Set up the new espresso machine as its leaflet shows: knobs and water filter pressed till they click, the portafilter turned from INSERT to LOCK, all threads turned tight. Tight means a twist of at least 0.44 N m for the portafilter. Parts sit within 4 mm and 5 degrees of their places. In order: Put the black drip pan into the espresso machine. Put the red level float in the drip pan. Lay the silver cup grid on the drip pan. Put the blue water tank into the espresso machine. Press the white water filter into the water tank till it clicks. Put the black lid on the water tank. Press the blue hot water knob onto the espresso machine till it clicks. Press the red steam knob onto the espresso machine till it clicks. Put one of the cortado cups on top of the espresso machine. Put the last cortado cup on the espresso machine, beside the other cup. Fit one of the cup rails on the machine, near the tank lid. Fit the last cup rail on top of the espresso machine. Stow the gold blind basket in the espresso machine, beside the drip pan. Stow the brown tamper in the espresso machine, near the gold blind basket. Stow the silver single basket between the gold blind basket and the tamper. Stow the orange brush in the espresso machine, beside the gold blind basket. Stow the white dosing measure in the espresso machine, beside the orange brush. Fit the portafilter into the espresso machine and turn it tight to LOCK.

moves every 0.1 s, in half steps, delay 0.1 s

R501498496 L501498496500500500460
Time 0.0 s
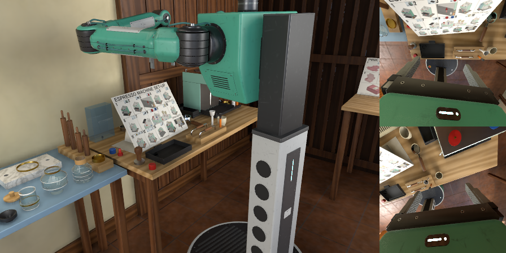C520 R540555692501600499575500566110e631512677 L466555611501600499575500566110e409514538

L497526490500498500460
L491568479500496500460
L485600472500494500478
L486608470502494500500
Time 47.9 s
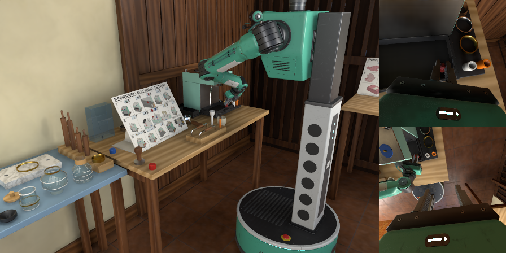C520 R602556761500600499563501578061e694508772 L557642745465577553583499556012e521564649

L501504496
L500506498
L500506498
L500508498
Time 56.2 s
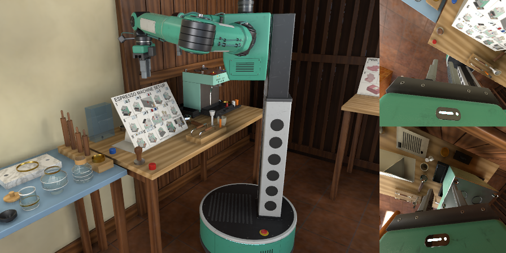C520 R471556732501600499511501599046e544509791 L452556553500600500528500596025e509510479

B521506529
B511503515
hold
hold
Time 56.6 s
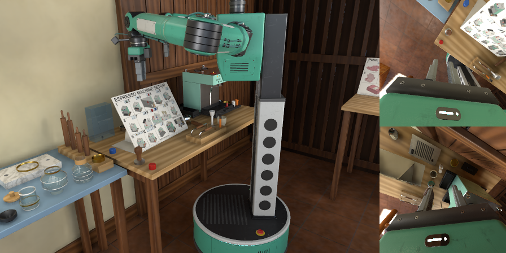C520 R460556725501600499506501600046e529509789 L450557546500600500523499597025e511510475

hold
hold
hold
R500500498
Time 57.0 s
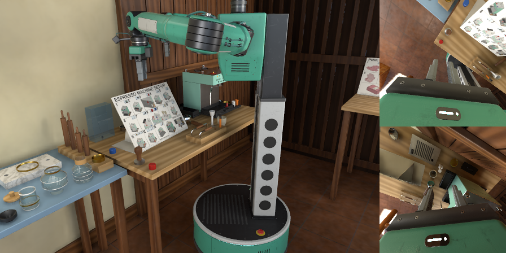C520 R461556725500600499506501600046e529509788 L451556546500600500523500597025e511510475

hold
hold
hold
hold
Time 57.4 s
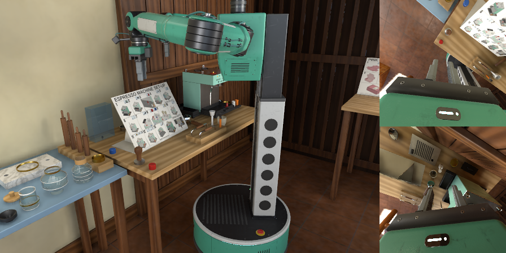C520 R461556725500600499506501600046e529509789 L451556546500600500523500597025e511510475

R486532480500528500500
R471564460500556500500
R462578449500566500500
R462578449500568500500
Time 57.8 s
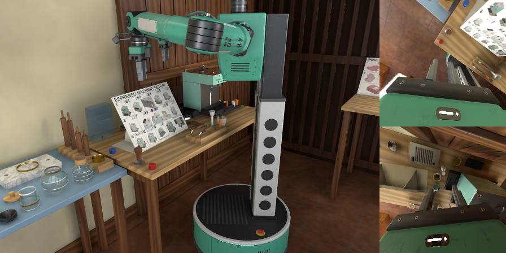C520 R457564720500600499531500595046e524509787 L451556546500600500523500597025e511510475

R464578451500568502500e433504473
R466578451498568502500
R466576451498568502500
R464578449500570500500
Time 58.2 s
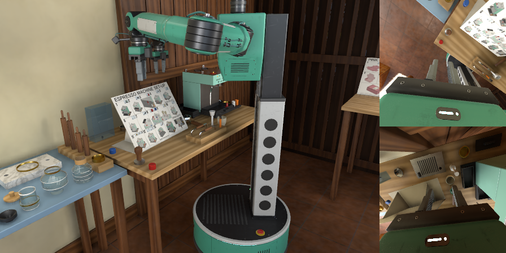C520 R448583708500600500576500565046e506512780 L451556546500600500523500597025e511510475

R462578449500570500500
R462578449500568502500
R464578451500568502500e437530456
R466578451500568502500e438532452
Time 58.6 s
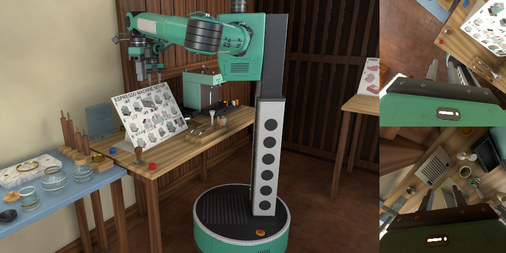C520 R440600698500600500598499520046e492518770 L451556546500600500523500597025e511510475

R464576451498568502500e442540448
R464576451498568500500e446548447
R464578453500568500500e449550443
R464578453500566500500e453552442
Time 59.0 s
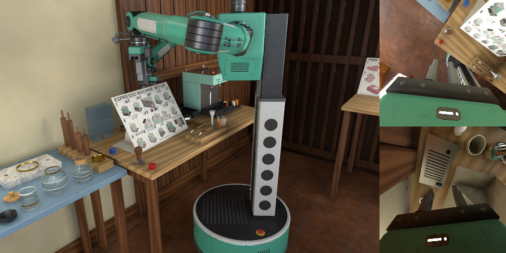C520 R433615689501600500597499477046e483524762 L451556546500600500523500597025e511509475

R467576457500560502500e459548444
R474572464500550502500
R485562478500532502500
R493548489500516502500
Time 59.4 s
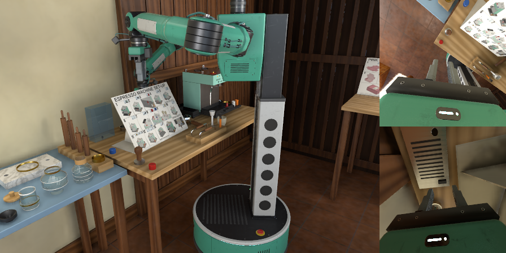C520 R427631680501600500580499441046e475534751 L451556546500600500523500597025e511510475

R498528498500506502500
hold
hold
hold
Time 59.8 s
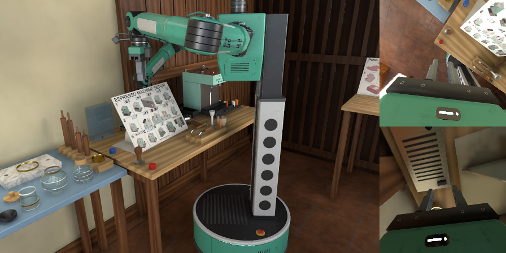C520 R426636679500600500578500437046e474539748 L451556546500600500523500597025e511510475

hold
hold
R499498504
hold
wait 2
